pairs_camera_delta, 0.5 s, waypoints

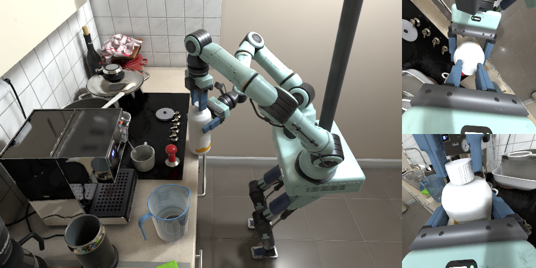R -14 -43 995, -76 55 -34, -63 -52 57, 86. L -7 -107 945, 1 74 67, 60 54 -60, 33. Camera 788, 0 -75 -67

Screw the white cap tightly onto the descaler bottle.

R: position x=+1 y=-1 z=-1 rotation rx=-0.3 ry=-0.6 rz=-0.7 grip=-7 | L: position x=+0 y=-1 z=-1 rotation rx=-0.2 ry=+0.5 rz=+0.4 grip=+27
